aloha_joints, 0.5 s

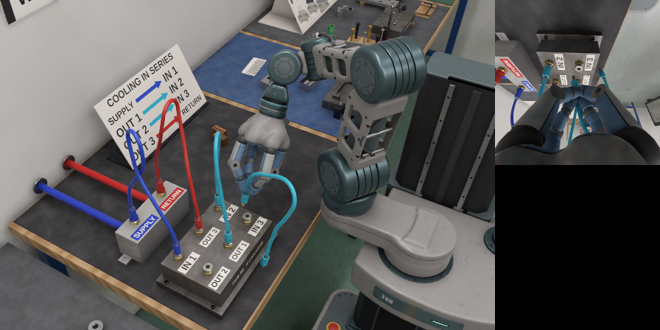R joints 90 36 -16 140 -63 61 -116, 146 -359 1028, 53 -1 -85, 59 72 36, 2, tips 0 -6 159, 11 0 160, 0 14 157, -14 0 157. Torso joints 582. Base. Camera 836 32 1833, -63 -36 -69, -50 87 0
[1.565, 0.621, -0.280, 2.438, -1.102, 1.059, -2.021, 0.01, 0.000, -0.006, 0.159, 0.011, 0.000, 0.160, 0.000, 0.014, 0.157, -0.014, 0.000, 0.157, 0.582, 0.000, 0.000, 0.000]

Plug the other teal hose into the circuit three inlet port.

[1.559, 0.603, -0.230, 2.443, -1.090, 1.044, -2.061, 0.00, 0.000, 0.002, 0.154, -0.004, 0.000, 0.152, 0.000, 0.007, 0.154, -0.007, 0.000, 0.154, 0.582, 0.000, 0.000, 0.000]
